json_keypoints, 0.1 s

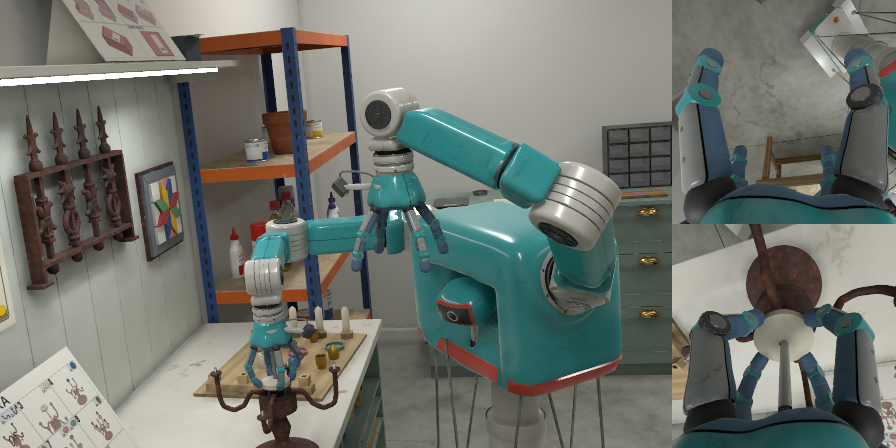R 481 -128 174, 0 0 -100, 100 -6 0, 52, tips 0 -33 123, 33 0 123, 0 33 123, -33 0 123. L 384 274 490, 0 0 -100, 0 -100 0, 126, tips 0 73 123, 73 0 123, 0 -73 123, -73 0 123. Base. Camera 891 1271 774, -37 -91 -20, -91 39 -9
{"right": {"points": [480.9, -128.3, 294.2, 445.1, -126.1, 174.2, 517.1, -130.1, 174.3], "thumb": [0.0, -32.8, 122.8], "index": [32.8, 0.0, 122.8], "middle": [0.0, 32.9, 122.8], "ring": [-32.9, 0.0, 122.6]}, "left": {"points": [384.2, 274.1, 609.7, 384.2, 201.0, 489.8, 384.2, 347.1, 489.7], "thumb": [0.0, 72.7, 123.1], "index": [72.8, 0.0, 123.1], "middle": [0.0, -72.8, 123.1], "ring": [-72.8, 0.0, 123.1]}, "base": [0.0, 0.0, 0.000]}

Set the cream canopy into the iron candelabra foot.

{"right": {"points": [481.4, -127.7, 293.5, 445.2, -125.3, 173.5, 518.2, -129.3, 173.6], "thumb": [0.0, -34.3, 122.8], "index": [34.3, 0.0, 122.8], "middle": [0.0, 34.4, 122.9], "ring": [-34.4, 0.0, 122.6]}, "left": {"points": [383.9, 274.1, 609.8, 384.0, 201.0, 489.8, 384.1, 347.1, 489.7]}}
